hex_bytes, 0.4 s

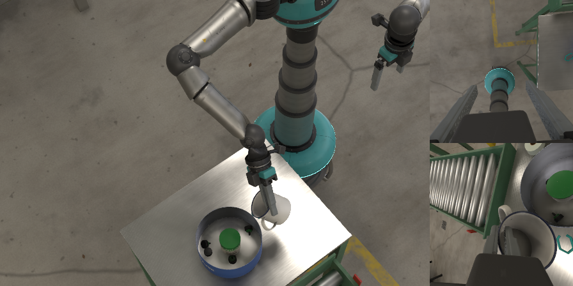R 53 1600 676, 21 78 -60, -58 59 56, 9. L 365 1365 946, 0 100 0, -81 0 -58, 80. Camera 1803, -6 87 49, 100 7 0

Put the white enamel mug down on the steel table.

5096E07DC600950562FFB800800800800800800000
